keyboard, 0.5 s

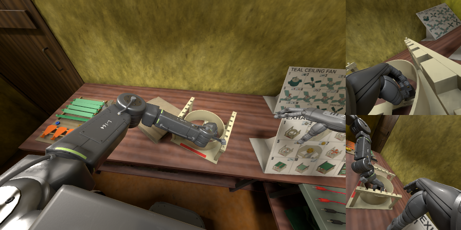R 387 334 233, -25 95 17, -45 -27 85, 81, tips 13 -10 103, 18 89 104, 3 90 105, -11 90 102, -24 88 86. L 223 564 355, 38 92 7, -30 19 -93, 8, tips 9 -28 103, 20 -47 105, 6 -50 105, -9 -36 47, -18 -35 43. Base. Head 14 49. Camera 1417, 0 75 66, 100 0 0

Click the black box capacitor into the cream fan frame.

R> s1 L> d1 f7 w2 j1 x8
